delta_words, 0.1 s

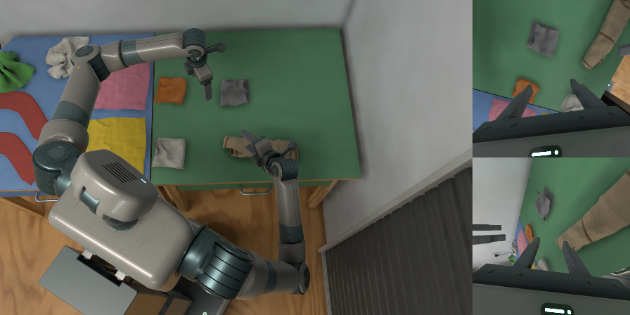R 47 1410 575, -45 61 65, 35 79 -51, 60. L -119 1328 757, 0 100 0, 47 0 -88, 100. Base. Camera 2357, 1 94 34, 100 -1 0

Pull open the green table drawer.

R left 1 tipaway 0 L right 0 tipaway 0 B479524428
